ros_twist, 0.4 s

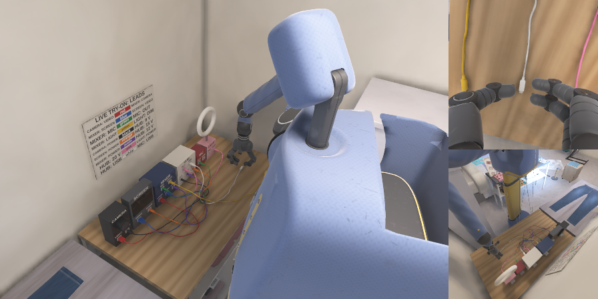R 346 -871 45, -1 0 -100, 100 -1 -1, 25, tips 0 -24 159, 15 24 160, -15 23 160. Base. Camera 96 514 1234, 19 -76 -61, -96 -28 4

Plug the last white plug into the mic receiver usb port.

twist: {linear: {x: 0.002, y: 0.000, z: -0.024}, angular: {x: 0.01, y: 0.00, z: -0.06}}
gripper: {position: 0.025}
thumb: {thumb_x: 0.000, thumb_y: 0.000, thumb_z: 0.000}
index: {index_x: 0.000, index_y: 0.000, index_z: 0.000}
middle: {middle_x: 0.000, middle_y: 0.000, middle_z: 0.000}
cmd_vel: {linear: {x: 0.000, y: 0.000}, angular: {z: 0.000}}
